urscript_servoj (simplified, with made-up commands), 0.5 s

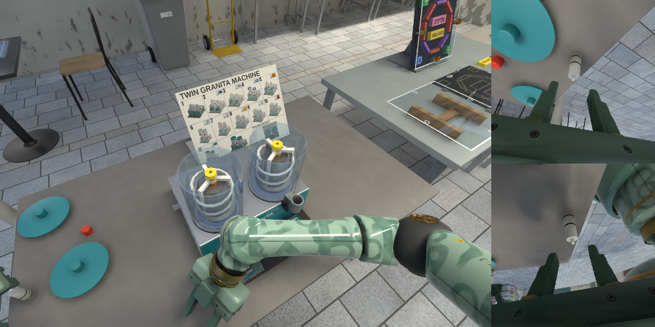R joints 56 13 -92 100 104 -72 -40, 221 96 102, -51 45 -73, -67 -74 0, 44. L joints 57 100 -105 126 32 -59 132, 267 525 109, 32 36 -88, -75 67 0, 43. Torso joints 316. Base. Head 0 49. Camera 153 0 656, 66 0 -75, 0 -100 0
right: servoj([0.9702, 0.2290, -1.6029, 1.7410, 1.8086, -1.2480, -0.7058])
right: rq_move(154)
left: servoj([0.9971, 1.7406, -1.8383, 2.2044, 0.5534, -1.0282, 2.3080])
left: rq_move(154)
set_torso([0.316])
set_base([0.000, 0.000, 0.0000])
set_head([0.0002, 0.8497])

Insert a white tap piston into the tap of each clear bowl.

right: servoj([0.9021, 0.1795, -1.6254, 1.6629, 1.7382, -1.2087, -0.7558])
left: servoj([0.9724, 1.6412, -1.8675, 2.0715, 0.4873, -0.9651, 2.3554])
set_base([0.000, 0.000, 0.0005])
set_head([-0.0014, 0.8495])
